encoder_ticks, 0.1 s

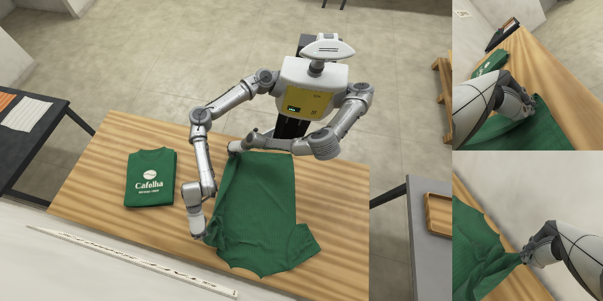R joints 78 57 -71 70 86 -44 9, 857 -320 167, 13 5 -99, 91 38 14, 0, tips 18 48 134, 25 55 136, 7 54 137, -11 52 131. L joints 110 2 -111 104 40 -23 82, 374 -311 33, 0 0 -100, -12 99 0, 0, tips 17 -41 135, 26 -54 136, 7 -55 136, -11 -52 131. Torso joints 641. Base. Camera 939 -128 1220, -42 -18 -89, -28 96 -6
2932,2693,1238,2847,3022,1547,2152,0,18,48,134,25,55,136,7,54,137,-11,52,131,3300,2076,787,3226,2499,1786,2976,0,17,-41,135,26,-54,136,7,-55,136,-11,-52,131,641,0,0,2048

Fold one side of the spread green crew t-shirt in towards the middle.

2932,2692,1238,2846,3022,1547,2152,0,24,89,110,19,31,123,5,38,128,-11,52,131,3318,2079,793,3233,2514,1790,2976,0,24,-86,110,17,-28,123,6,-42,129,-11,-52,131,641,0,0,2048
